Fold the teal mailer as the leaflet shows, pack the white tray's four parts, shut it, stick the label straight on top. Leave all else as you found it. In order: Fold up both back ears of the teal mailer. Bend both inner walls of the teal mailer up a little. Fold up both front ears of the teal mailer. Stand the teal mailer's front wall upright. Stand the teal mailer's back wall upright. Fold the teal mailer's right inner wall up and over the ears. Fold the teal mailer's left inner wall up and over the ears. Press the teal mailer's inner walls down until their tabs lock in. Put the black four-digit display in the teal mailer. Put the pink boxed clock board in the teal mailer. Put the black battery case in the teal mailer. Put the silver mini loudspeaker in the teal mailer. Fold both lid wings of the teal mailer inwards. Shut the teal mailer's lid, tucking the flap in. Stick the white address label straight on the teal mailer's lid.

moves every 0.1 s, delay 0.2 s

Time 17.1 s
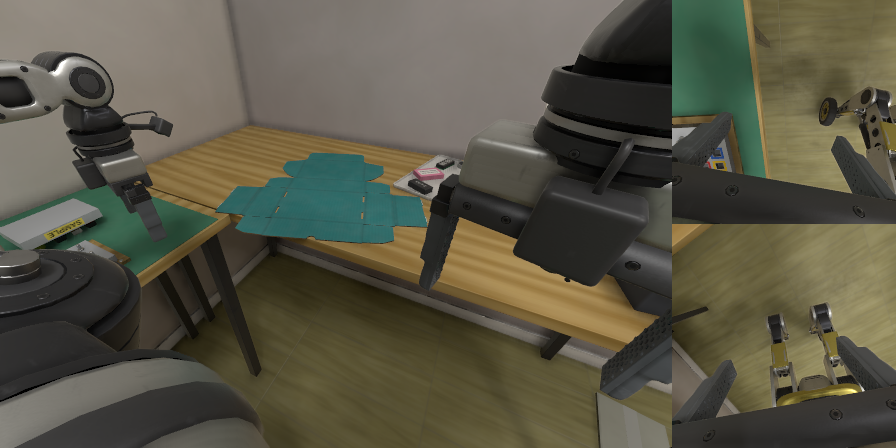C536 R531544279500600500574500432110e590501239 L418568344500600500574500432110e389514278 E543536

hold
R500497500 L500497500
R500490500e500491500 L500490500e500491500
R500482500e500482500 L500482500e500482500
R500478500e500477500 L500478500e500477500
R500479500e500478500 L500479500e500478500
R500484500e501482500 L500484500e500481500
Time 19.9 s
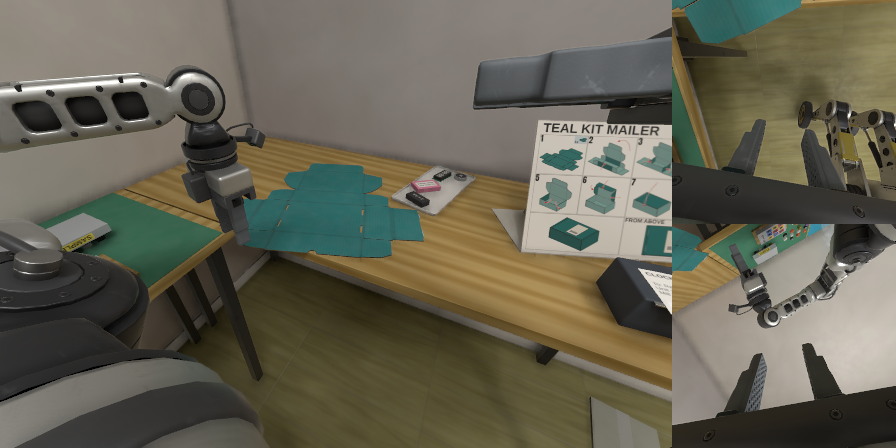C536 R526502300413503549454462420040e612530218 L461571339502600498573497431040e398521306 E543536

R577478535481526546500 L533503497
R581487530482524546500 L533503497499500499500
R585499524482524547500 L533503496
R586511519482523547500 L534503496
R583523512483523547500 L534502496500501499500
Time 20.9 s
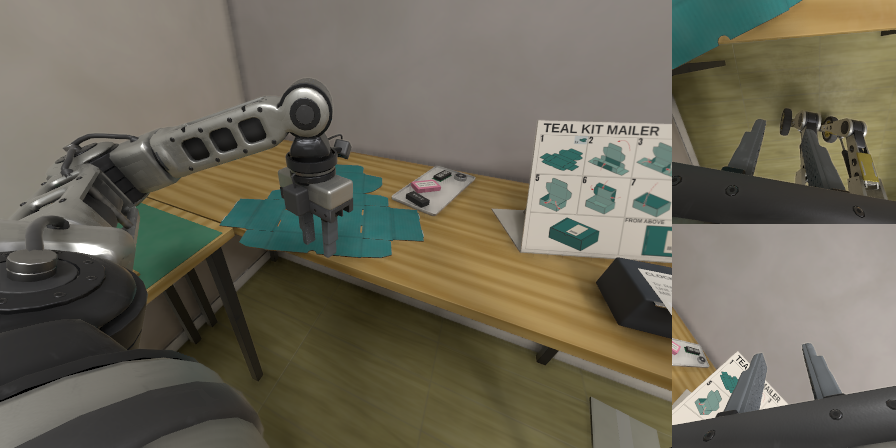C536 R604503323513487598546413482040e615520199 L495574336504600497572495431040e424542332 E543536

R530567476483521542500 L533503496e531500511
R520569471482521541500 L534503497500501499500e530496510
R508568466480520539500 L533503497e530498508
R498565462479520538500 L533502496e529496507
R488559458478519536500 L533502496499500499500e530495505
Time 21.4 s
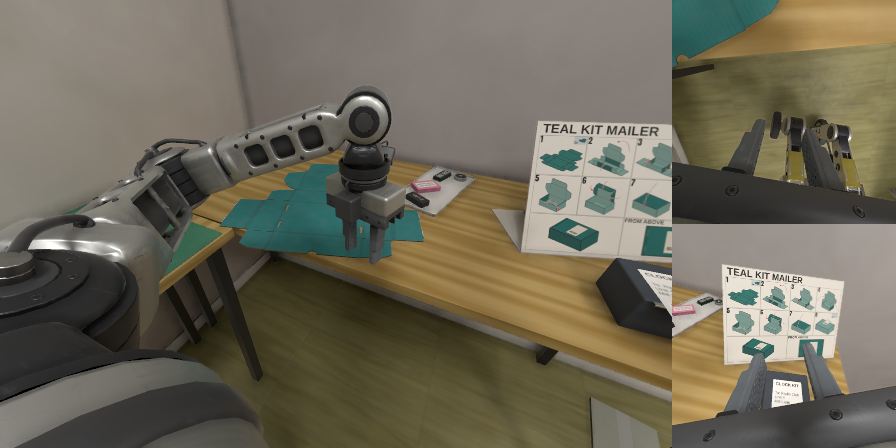C536 R626541310540546579591470471040e616521195 L515576333504600495571494430040e445544340 E543536

R481556454477518534500 L533503497e531499503
R474548450475517531500 L532503497e530501502
R470541448474516528500 L530503496
R470530451475513524500 L526502497500501499500
R474520456478510520500 L523502497
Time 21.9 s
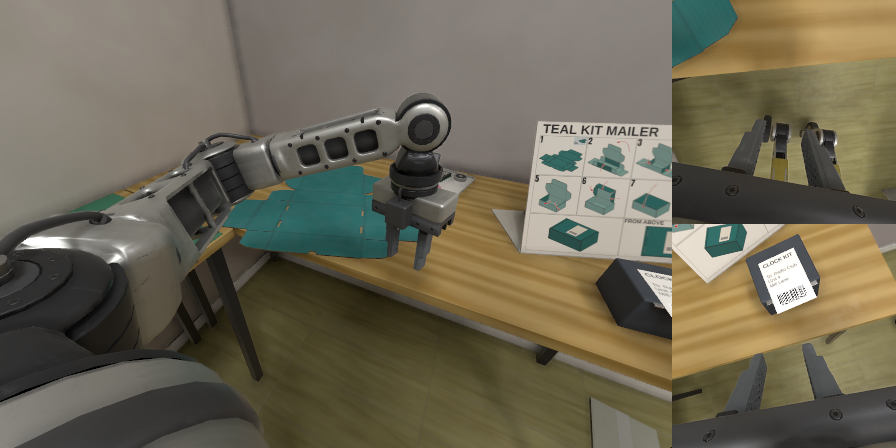C536 R617570286517591539582508444040e616523193 L532578331505600494571493430040e462543341 E543536

R480512466483506514500 L518502498
R487507477488504509500 L514501499
R493503489493502504500 L508500500
L503500500
hold
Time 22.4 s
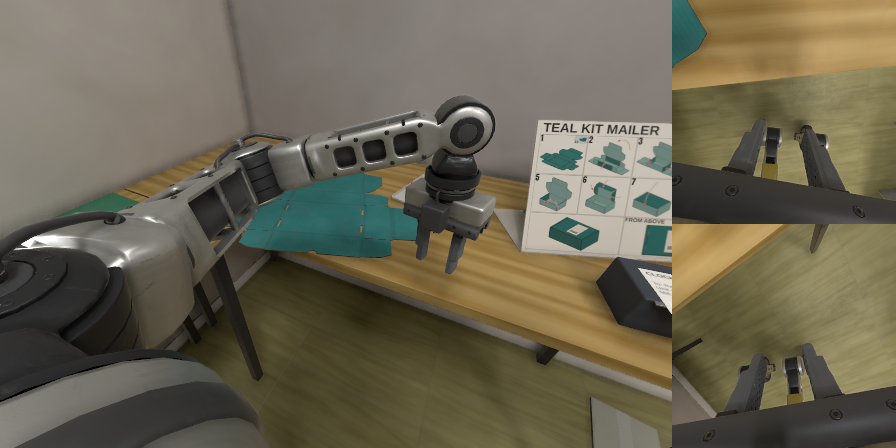C536 R606578267494600507570509430040e616525192 L542578330506600494570492429040e470543341 E543536

hold
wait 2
B500500504
B500500511
B501500519
B501500527
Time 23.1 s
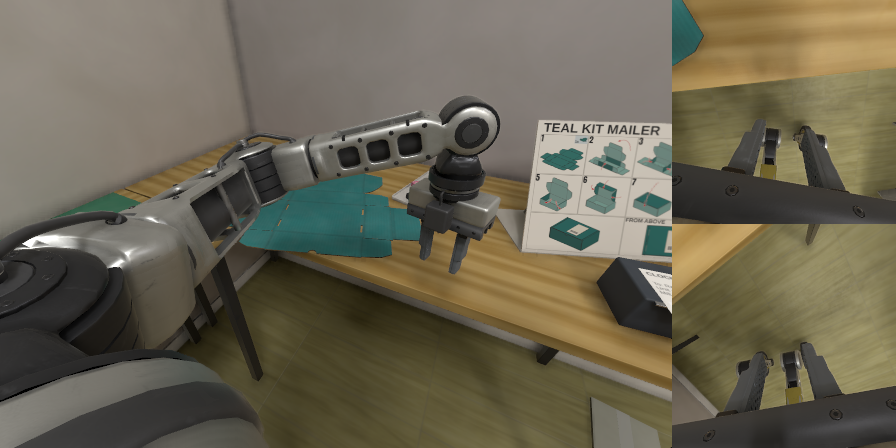C536 R606579267494600506571509430040e616525193 L542578330506600494570492430040e469543341 E543536

B501500535
L499500500 B501500542
B501500548
R500500501 B502500555
B502500561
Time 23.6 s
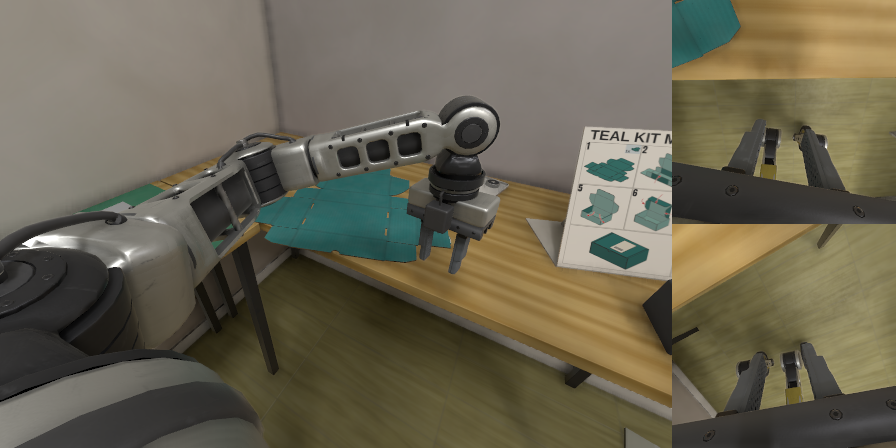C536 R606578267494600506571509430040e617525194 L542578330506600494570492430040e468543340 E543536

B502500566
L499500500 B502500571
B502500575
R499500501 B502500579
B502501581
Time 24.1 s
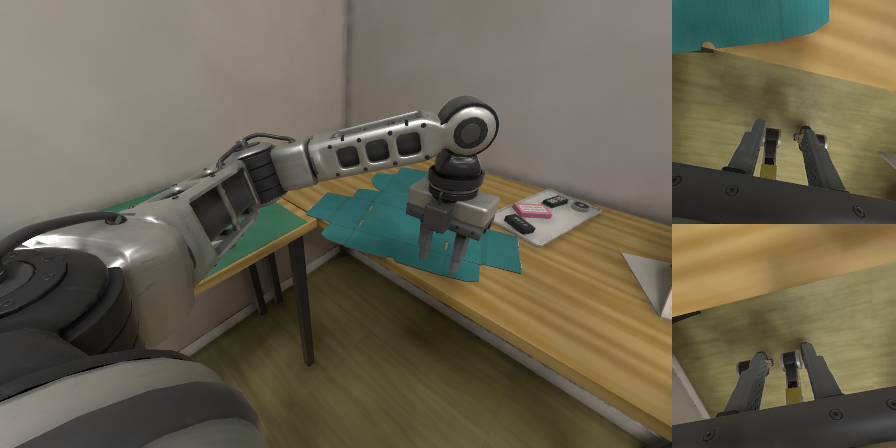C536 R606578267494600506571509430040e617525196 L542578330506600494570492430040e466543340 E543536

B503501583
L500500501499499500500 B503500584
B503500585
L500500500500500500500 B502500584
B502500583
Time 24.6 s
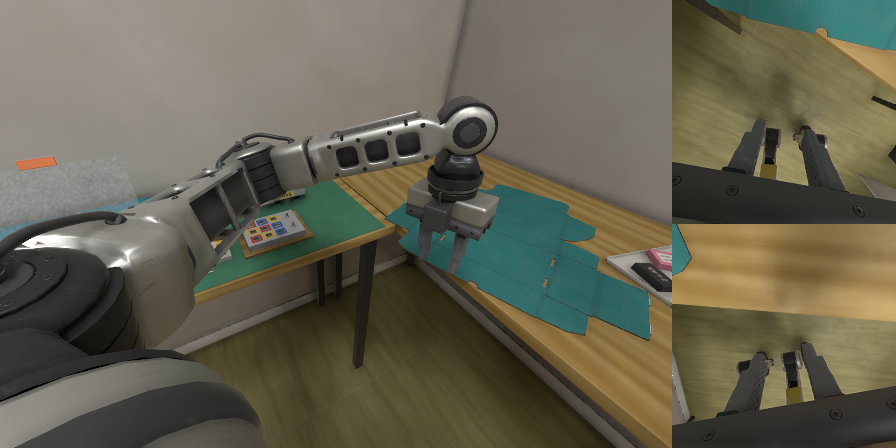C536 R606578267494600506571508430040e616525192 L542578330506600494571491430040e470543341 E543536

B502500581
B502500579
B502500575
B502500571
B502500566
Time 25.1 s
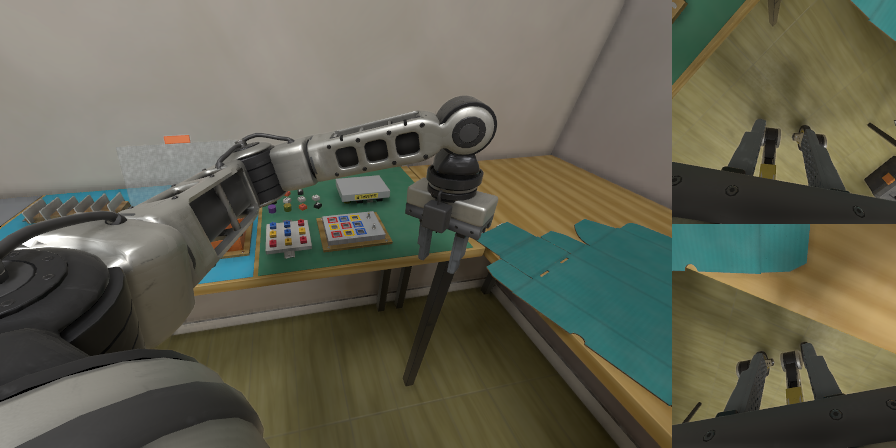C536 R606578267494600506571508430040e617525196 L542578331506600494571491430040e466543340 E543536

B502500561
B502500555
R501500499 B502500549
L501500499 B501500542
B501500535
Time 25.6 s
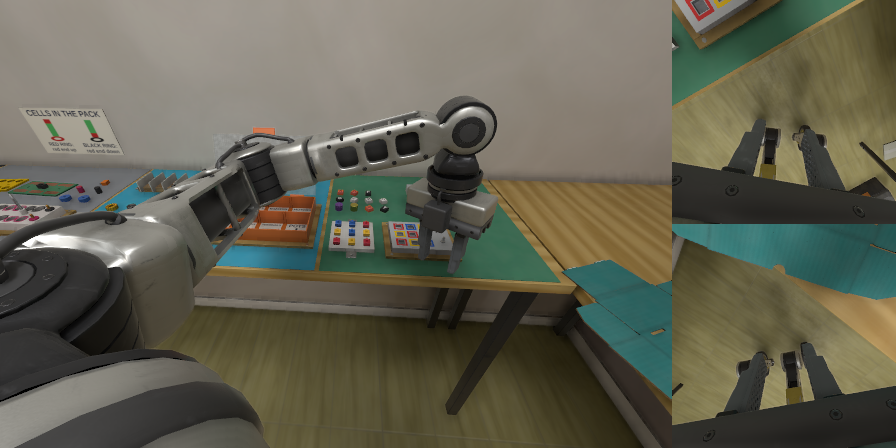C536 R606578267494600506571508430040e617525194 L542578331506600494571491430040e468543340 E543536

B501500527
B501500520
R500500499 B500500512
L501500499 B501500503
B507500491
